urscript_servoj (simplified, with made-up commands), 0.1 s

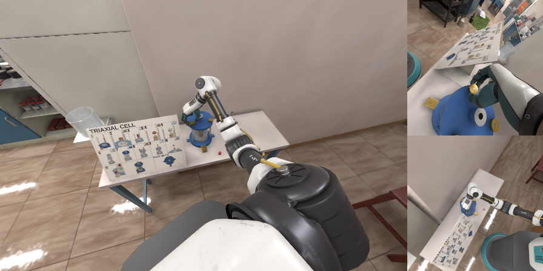R joints 36 26 86 61 -105 -56, 522 -305 192, -1 0 -100, 37 93 0, 20, tips 15 30 124, 24 65 124, 6 64 124, -10 40 63, -21 39 56. Torso joints 416. Base. Head -35 50. Camera 58 -51 714, 52 -37 -77, -58 -81 0
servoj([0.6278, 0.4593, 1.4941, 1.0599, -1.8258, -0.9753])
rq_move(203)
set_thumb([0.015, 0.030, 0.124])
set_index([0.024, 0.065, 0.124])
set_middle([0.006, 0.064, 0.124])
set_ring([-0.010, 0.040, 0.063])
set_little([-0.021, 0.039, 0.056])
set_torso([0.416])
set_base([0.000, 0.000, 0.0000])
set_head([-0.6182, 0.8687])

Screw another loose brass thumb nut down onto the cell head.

servoj([0.4694, 0.4618, 1.7302, 0.8595, -1.6228, -0.4981])
rq_move(242)
set_thumb([0.017, 0.051, 0.116])
set_index([0.023, 0.057, 0.122])
set_middle([0.006, 0.057, 0.121])
set_ring([-0.010, 0.040, 0.060])
set_little([-0.021, 0.040, 0.055])
set_base([0.000, 0.000, 0.0006])
